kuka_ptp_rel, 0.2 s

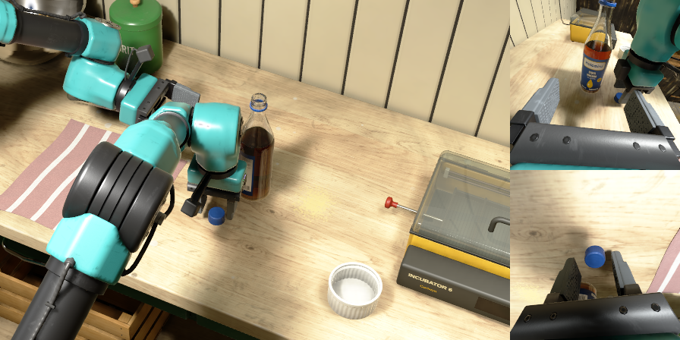R joints -24 55 80 -23 55 9, 702 2 39, 0 0 -100, -50 86 0, 46. L joints 6 46 77 75 59 57, 747 143 131, 39 -91 -17, -92 -39 0, 94. Camera -27 -718 1190, 53 46 -72, 69 -72 5

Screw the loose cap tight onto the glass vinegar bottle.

R: PTP_REL {A1 0.43, A2 0.86, A3 0.76, A4 -0.57, A5 -1.61, A6 0.45}
